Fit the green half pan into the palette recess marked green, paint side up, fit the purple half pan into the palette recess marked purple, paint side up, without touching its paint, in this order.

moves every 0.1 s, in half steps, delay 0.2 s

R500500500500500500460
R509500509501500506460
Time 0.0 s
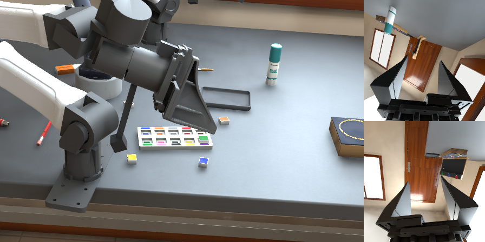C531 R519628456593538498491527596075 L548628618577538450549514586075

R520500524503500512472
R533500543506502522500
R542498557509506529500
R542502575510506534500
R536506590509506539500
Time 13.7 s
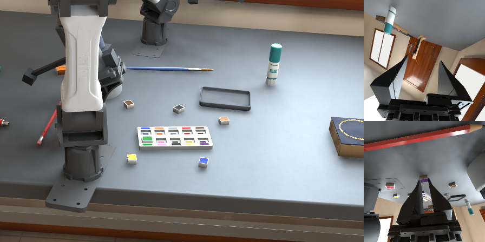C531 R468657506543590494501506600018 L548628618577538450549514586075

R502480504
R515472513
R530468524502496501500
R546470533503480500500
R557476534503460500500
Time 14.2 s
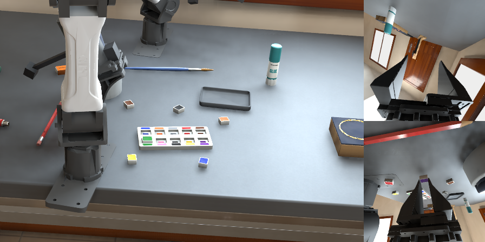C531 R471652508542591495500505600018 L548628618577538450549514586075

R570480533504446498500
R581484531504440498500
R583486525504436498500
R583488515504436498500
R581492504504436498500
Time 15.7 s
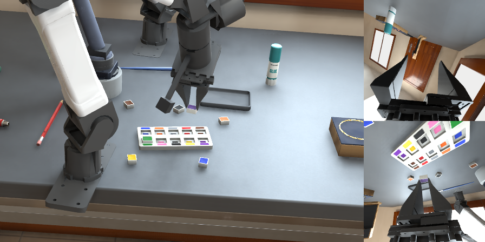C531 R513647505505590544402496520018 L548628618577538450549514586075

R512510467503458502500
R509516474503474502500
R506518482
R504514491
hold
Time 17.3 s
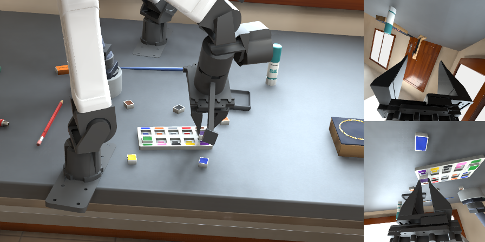C531 R517655497488590542401495484018 L548628618577538450549514586075

R501504498
R502504497
R502504497498498499500
hold
R501502498498500499500
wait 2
R501502498498500499500
hold
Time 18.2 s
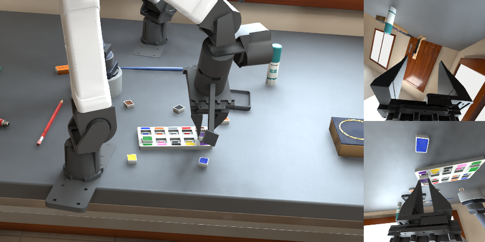C531 R517656496488590542402495483018 L548628618577538450549514586075

hold
R501500498
hold
hold
R501502498
hold
R501504498
R501508498
R501510498
R503510500
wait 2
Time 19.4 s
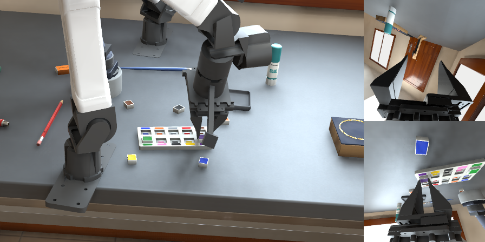C531 R517657496488590541402495483018 L548628618577538450549514586075

hold
hold
R500500500498500499511
hold
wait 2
R503498500
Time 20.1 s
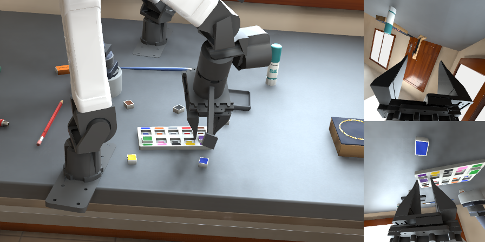C531 R517657496488590541402495483029 L548628618577538450549514586075

R503488500
R501476498
R501456498
R500442497
R495428497
R491422496
R487430493
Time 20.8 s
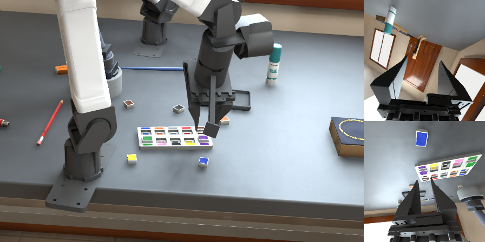C531 R518650496489590541402496483029 L548628618577538450549514586075

R489444495
R492468494
hold
hold
hold
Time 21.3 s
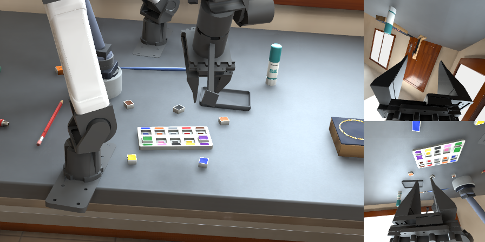C531 R516636496489590541402495483029 L548628618577538450549514586075

hold
hold
hold
hold
hold
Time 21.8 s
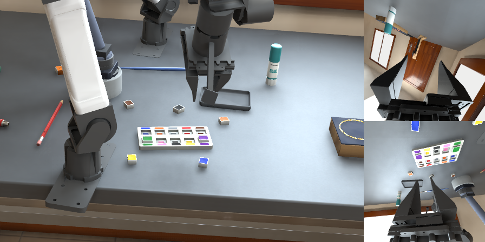C531 R515636495489590541402495483029 L548628618577538450549514586075

hold
hold
hold
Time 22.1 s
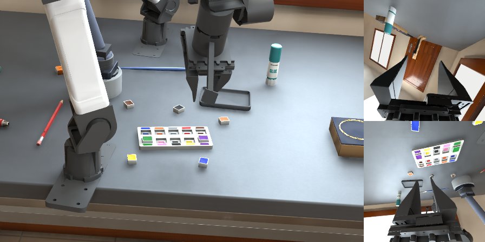C531 R515636495489590541402495483029 L548628618577538450549514586075

hold
hold
hold
hold
hold
hold
hold
hold
hold
hold
hold
hold
hold
hold
hold
hold
hold
hold
hold
hold
hold
hold
hold
hold
hold
hold
hold
hold
hold
hold
hold
hold
hold
hold
hold
hold
hold
R498498499
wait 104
done
